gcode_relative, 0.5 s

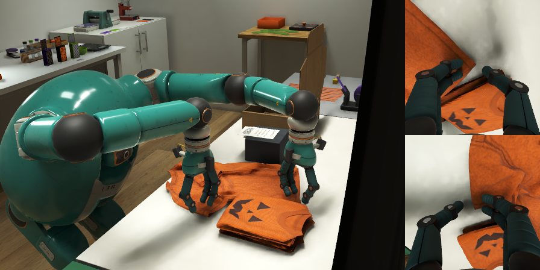R 468 -88 817, 0 0 -100, 22 97 0, 32, tips 0 -25 146, 12 24 147, -12 24 147. L 669 60 817, 0 1 -100, 87 -48 -1, 34, tips 0 26 146, 12 -25 147, -12 -25 147. Base. Camera 986 -956 1408, -46 80 -38, 87 49 -3

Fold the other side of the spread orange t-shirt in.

T1 G91 G1 X-1.8 Y-0.4 Z-17.8 A0.0 B0.0 C0.0 S31.8
T2 G91 G1 X1.6 Y0.1 Z-18.0 A0.0 B0.0 C0.5 S33.8
